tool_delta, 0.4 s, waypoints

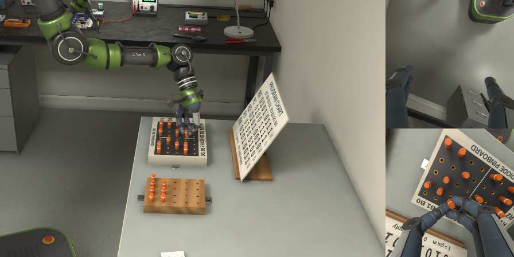R 27 812 1494, 0 100 0, -59 0 81, 0, tips 0 -8 142, 12 12 146, -12 -1 141. L -454 757 2269, 0 100 0, -91 0 -41, 126, tips 0 75 145, 12 -74 147, -12 -74 147. Base. Camera 895, 2 47 88, 100 -5 0

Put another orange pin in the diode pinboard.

R505506511500500502500t500515493i500476488m500494496 L500499500500500500500 B500500500
